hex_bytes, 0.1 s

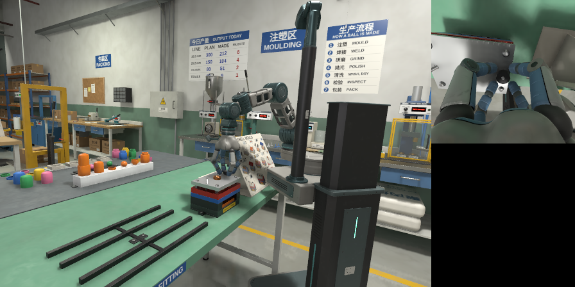R 60 267 1015, 0 100 0, 95 0 32, 41, tips 0 -30 157, 29 0 157, 0 30 157, -29 0 157. Base. Camera 1207, 1 15 99, 100 -5 0

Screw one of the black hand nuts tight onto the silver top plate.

8008018047F87FE74DBF1800800800800800800800800800800800800800800800
